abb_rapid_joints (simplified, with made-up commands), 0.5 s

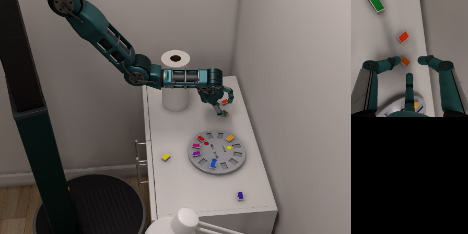R joints 24 29 62 34 -99 24, 591 -119 53, 54 4 -84, 49 -83 28, 44, tips 0 -31 152, 26 15 153, -26 15 153. Torso joints 741. Base. Camera -79 -1288 1255, 27 67 -69, 93 -37 0
MoveAbsJ [24.0,29.5,61.7,34.2,-98.9,24.0], v10, fine, tool0;
g_MoveTo 43.8;
Set_thumb [0.0,-30.6,152.2];
Set_index [25.8,14.9,152.5];
Set_middle [-26.1,15.1,152.7];
Set_torso [741.0];
Set_base [0.0,0.0,0.0];

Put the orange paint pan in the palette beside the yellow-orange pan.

MoveAbsJ [23.0,34.1,47.4,34.1,-89.8,20.2], v150, fine, tool0;
Set_thumb [0.0,-31.0,152.6];
Set_index [25.8,14.6,152.6];
Set_middle [-25.9,14.9,152.8];
Set_base [-0.1,0.0,0.0];
